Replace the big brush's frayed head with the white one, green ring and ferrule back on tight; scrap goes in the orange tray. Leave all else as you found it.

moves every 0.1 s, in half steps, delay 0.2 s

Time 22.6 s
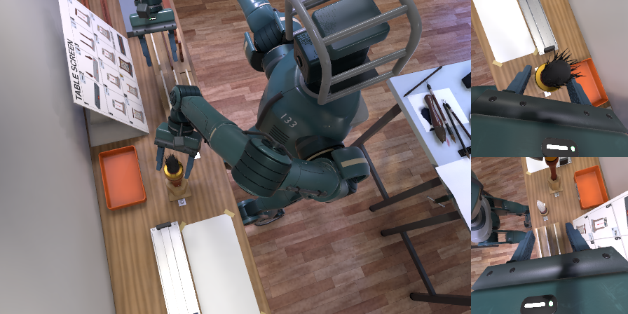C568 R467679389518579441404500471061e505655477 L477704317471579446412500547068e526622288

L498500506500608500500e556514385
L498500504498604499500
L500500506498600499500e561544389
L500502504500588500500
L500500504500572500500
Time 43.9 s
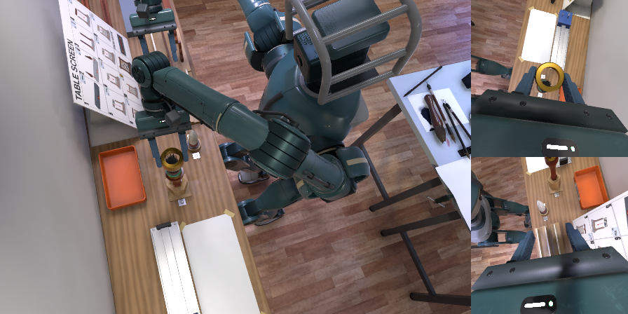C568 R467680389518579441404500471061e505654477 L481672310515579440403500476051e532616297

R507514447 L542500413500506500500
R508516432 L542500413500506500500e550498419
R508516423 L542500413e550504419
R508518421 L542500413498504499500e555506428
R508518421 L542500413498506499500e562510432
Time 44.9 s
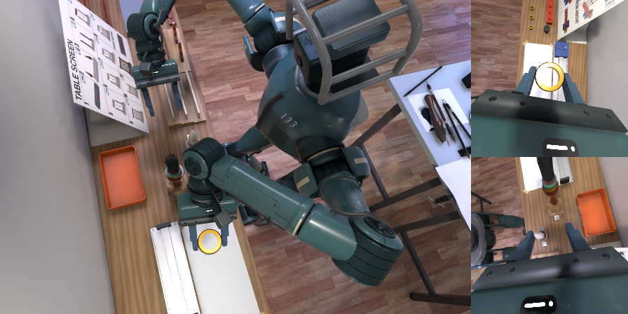C568 R471688352518579442404501471061e490642456 L503673264508579439401500486051e560617259

R505512441 L515500469500502500500e521520474
R504510458 L506498485
R502506475 L502498496
R500502489499502502500
R501502498
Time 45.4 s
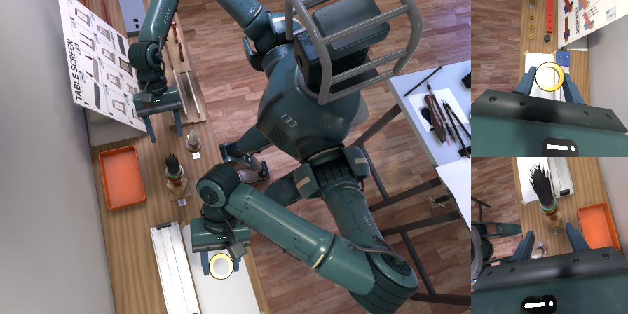C568 R472692336518579442404501471061e483639441 L508673253507579439401500488051e569625248

hold
R500500500
hold
R503502493
R505506483500500500497
R508510471
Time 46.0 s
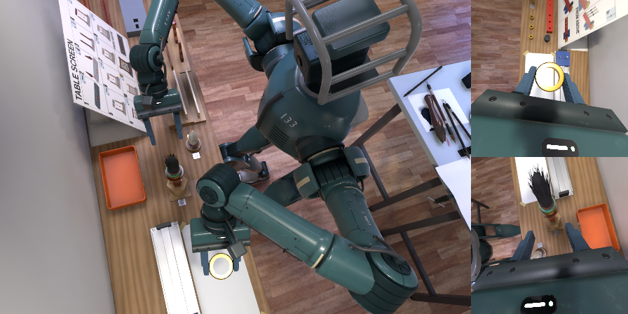C568 R472692335517579441404500472061e483638439 L508673254507579439401500488051e569625248

R510514461
R512518455e490494455
R511518453498500499500e493494454
R510516459
R510514465
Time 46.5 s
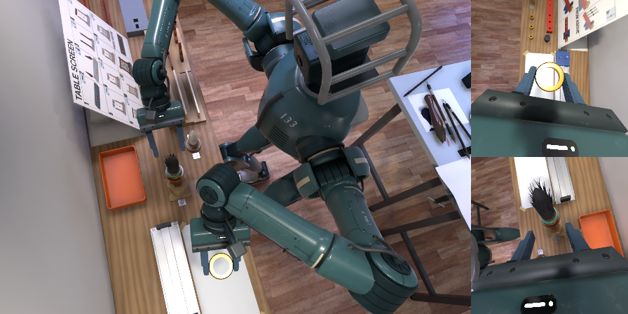C568 R475696327517579441404500472061e481637431 L508673254507579439401500488051e569625248

R508510471
R507508477
R504506484
R504504491500498500497
hold
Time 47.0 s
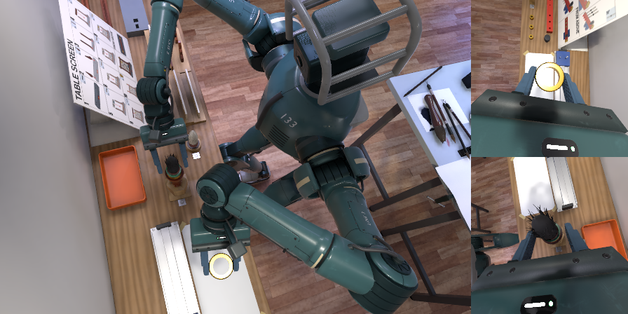C568 R477699317518579441404500472058e480637422 L508673254507579439401500488051e569626248

R500500500500500500500
R500500500500500500460
R500500500500500500460
R500500500500500500460
R500500500500500500490
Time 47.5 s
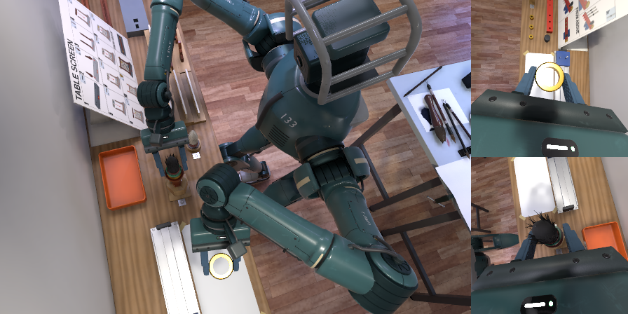C568 R478700316518579441404500471042e479638421 L508673254507579439401500488051e569626248

R500500500500500500490
R500500500500500500490
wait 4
R500490500
R500478500
R499460502
R499444502
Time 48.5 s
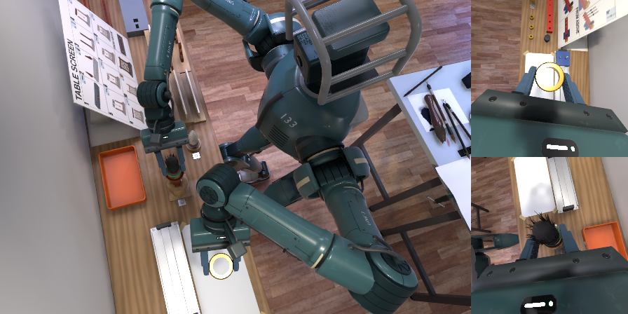C568 R478699316518579441404500471039e479637421 L508673254507579439401500488051e569626248

R500434500
R498432499
R498432499e517474500
R501436503
R504452517
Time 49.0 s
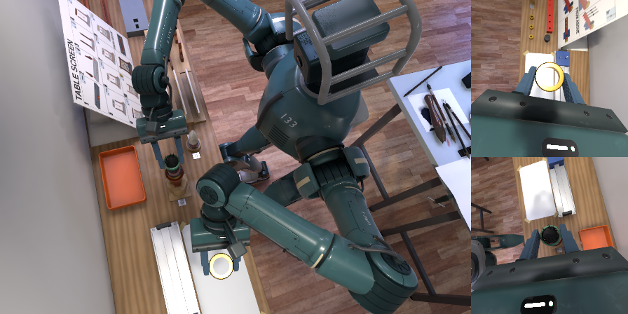C568 R477682316518579441404501471039e483631422 L508673254507579439401500488051e569625248

R508470533
R517494559
R523514576
R524532579500500500500
R523544572
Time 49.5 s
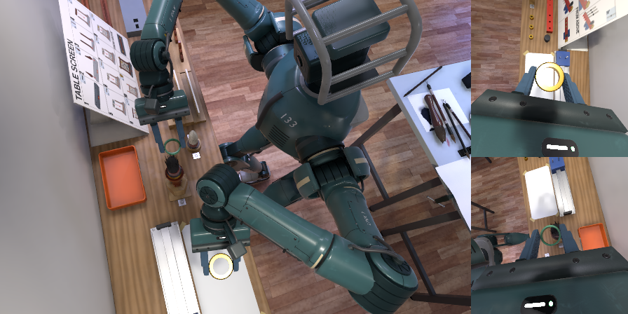C568 R480673324518578441404500471039e486629430 L508673253507579439401500488051e569625248

R519558560e512520555
R515566547
R513570542
R513572542
R514570540
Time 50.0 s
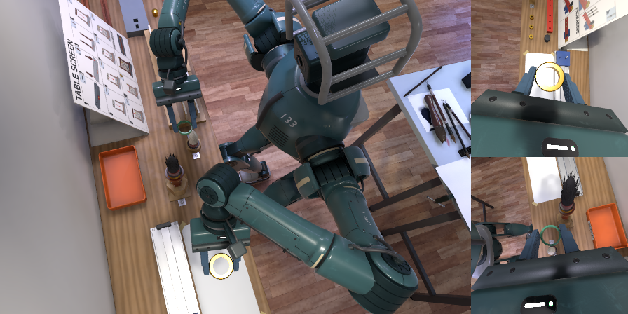C568 R485686342518578441404500471039e490635448 L508673254507579439401500488051e569625248

R512564535
R508548527e505516519
R506530517e504508512
R503512508e502504505
R501504503
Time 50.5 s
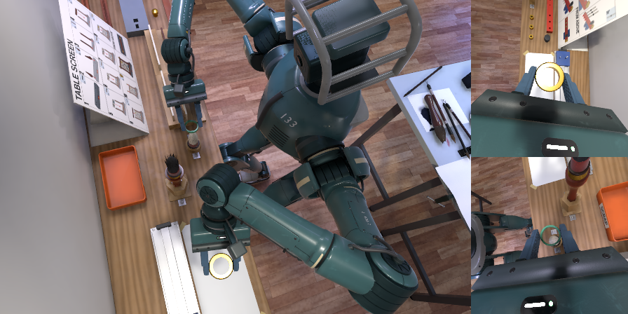C568 R488705352518579441404500471039e490643457 L508673254507579439401500488051e569626248

hold
hold
R500504500
R497510501
R497522501
R497530501
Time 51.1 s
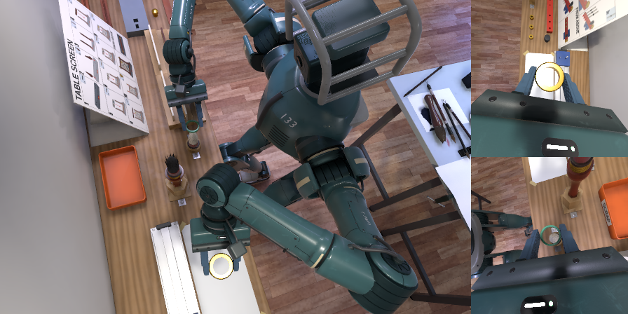C568 R488706353518579441404500471039e490643457 L508673254507579439401500488051e569626248

R499540502e485526500
R501548503e481532499
R502552501e482530497
R502554501e483532495
R500554500e483538495
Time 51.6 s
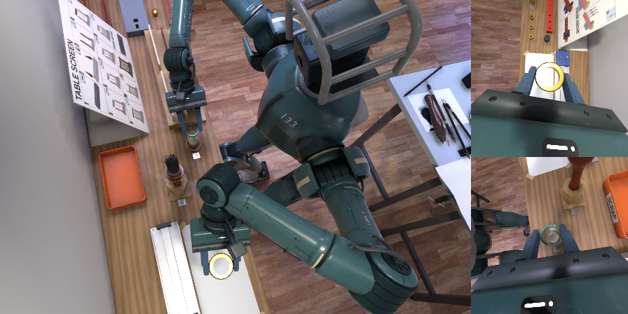C568 R487717353518579441404500471039e486650456 L508673254507579439401500488051e569625248

R500552500e484540498
R500546500e486538498
R500540500e488534497
R499532502
R499522502
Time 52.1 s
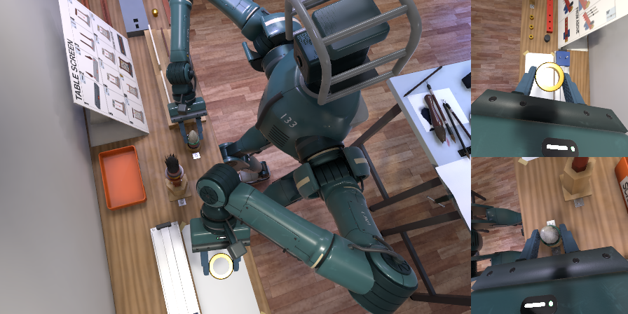C568 R488732353518579441404500471039e482661455 L508673254507579439401500488051e569625248

R500512500
R500508500
R500504500
R500502500500500500519
hold
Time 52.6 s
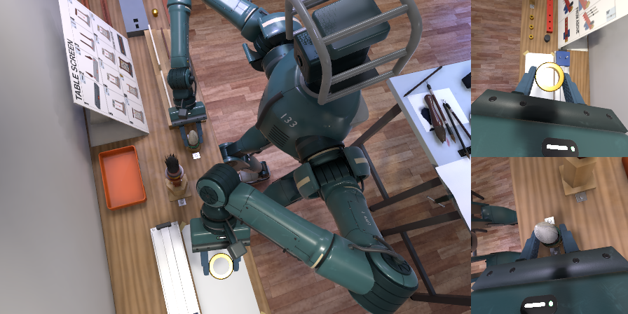C568 R487736353518579441404500471039e481662455 L508673254507579439401500488051e569625248

hold
hold
hold
hold
R500490500498500499500
R500476500496500498500
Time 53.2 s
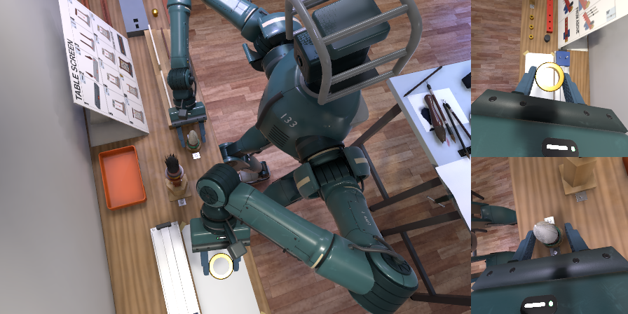C568 R487737353518579441404500471058e481662455 L508673254507579439401500488051e569625248

R500460500494500498500
R500444500490500498500
R499430497486500497500
R497424492484500496500
R490426483481500494500
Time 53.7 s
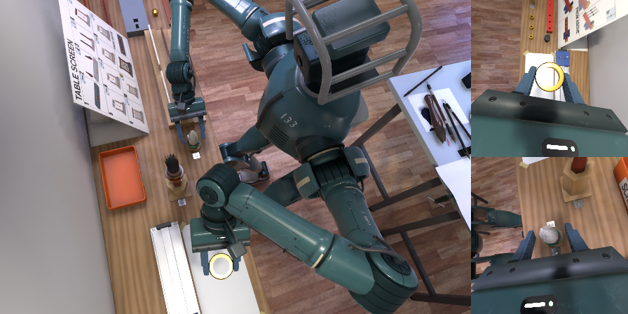C568 R487728353519576437404500471058e484662459 L508673254507579439401500488051e569625248

R484434470477500493500
R477444456471500491500
R469450444467500491500
R467452439465500490500
R467456439465500490500
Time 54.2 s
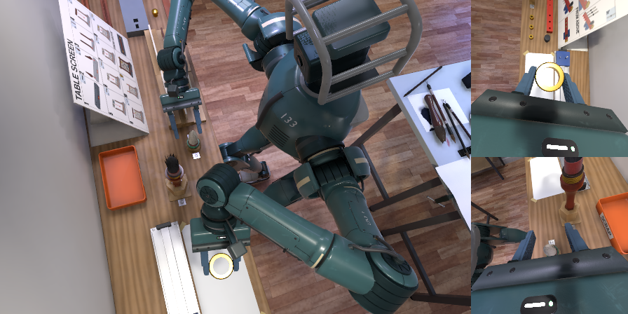C568 R483707345524557421404500471058e484667461 L508673254507579439401500488051e569625248

R467460443467500491500
R472466452473502491500
R481476466481502494500
R489486478486500497500
R496494490
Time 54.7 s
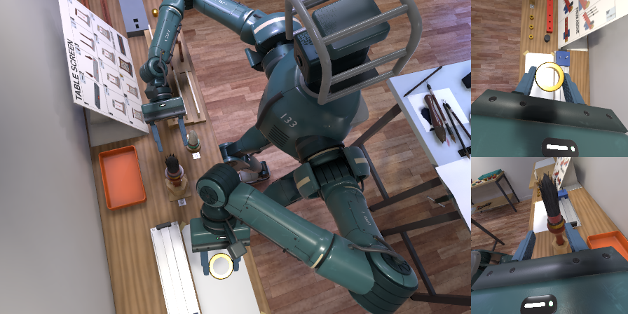C568 R475696330528530409404500471058e478678453 L508673254507579439401500488051e569625248

hold
hold
hold
R502502494e498492499
R504502484
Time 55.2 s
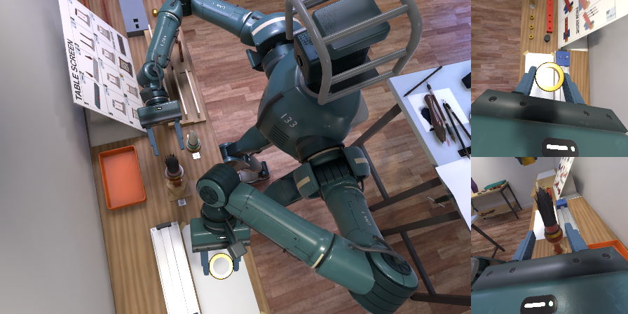C568 R474695328528526408404500471058e478680452 L508673254507579439401500488051e569625248

R507506473
R510510465500502500496
R511510461
R511508463
R508506471
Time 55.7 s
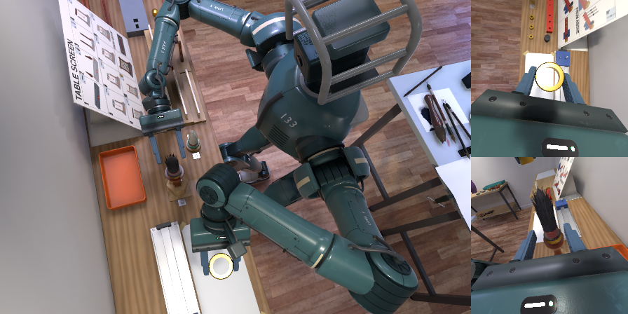C568 R476696320527526407404500472054e474679446 L508673254507579439401500488051e569625248

R503504482
R501502492
hold
hold
R500500500500500500460
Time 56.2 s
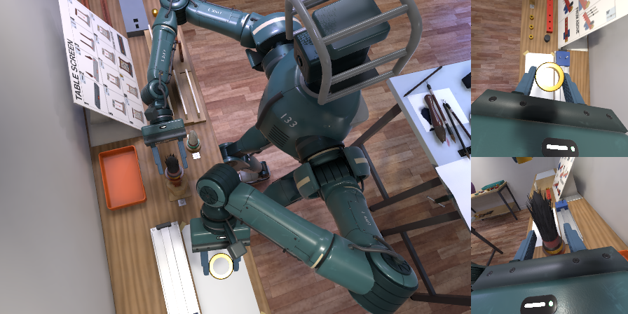C568 R477698315527526407404500472054e473679441 L508673254507579439401500488051e569625248

R500500500500500500460
R500500500500500500460
R502500501500500500460
R502500501500500500464
hold
hold
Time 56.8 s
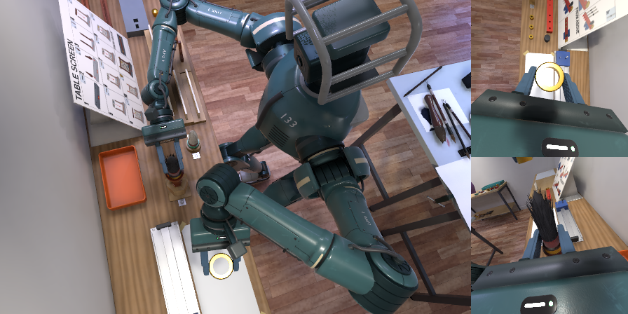C568 R478698315527526407404500472031e473679441 L508673254507579439401500488051e569625248

hold
R500494500
R499486502
R499474502
R497466501
R486466503507500503500
R472474506517500505500
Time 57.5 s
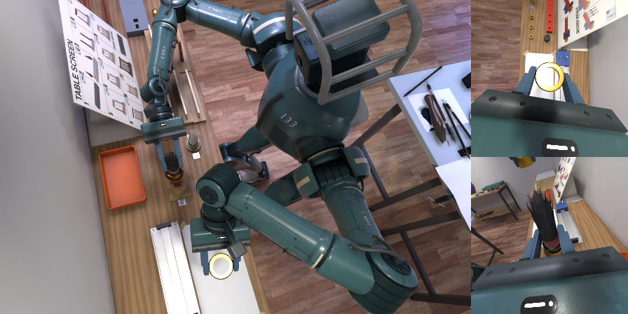C568 R477693316527526407404500472031e473676442 L508673254507579439401500488051e569625248

R455488510529500508500
R438500514539500511500
R428508518544498514500e503428460
R423514520546500514500e503434450
R421522519548500515500e502446438
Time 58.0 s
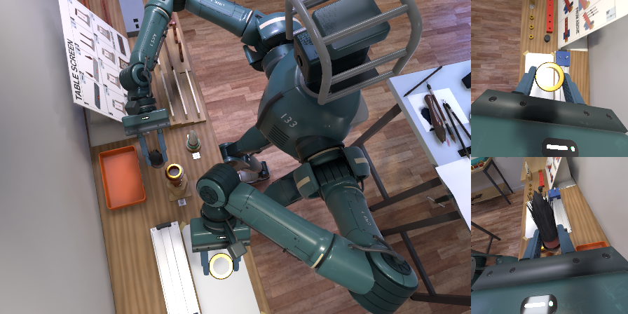C568 R464690319525554420404500471031e473658435 L508673254507579439401500488051e569625248

R423532520548500515500
R423546520548500515500
R423558518548500515500
R430560517544500514500
R439556516538500513500
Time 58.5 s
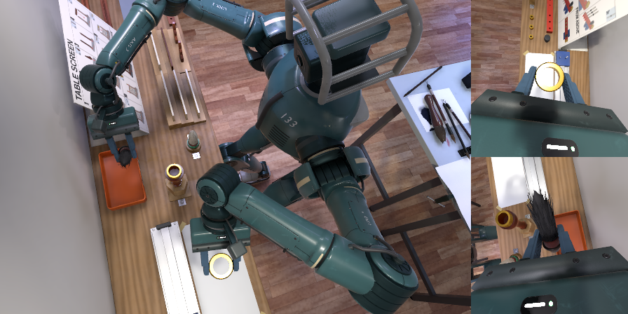C568 R442700324515587452404500471031e473650415 L508673254507579439401500488051e569625248

R454542512529500509500
R471528508517498505500
R488514504507498503500
hold
hold
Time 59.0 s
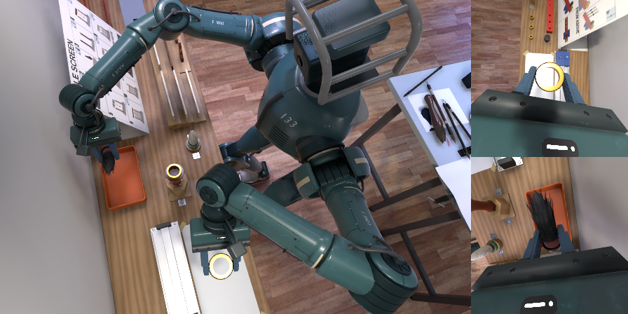C568 R431710327508596473404500471031e473653402 L508673254507579439401500488051e569625248

R500500500
R500502500502500501500
R500512500506500502500
R500526500509500504500
R501548503517500505500
R502564505527500509500
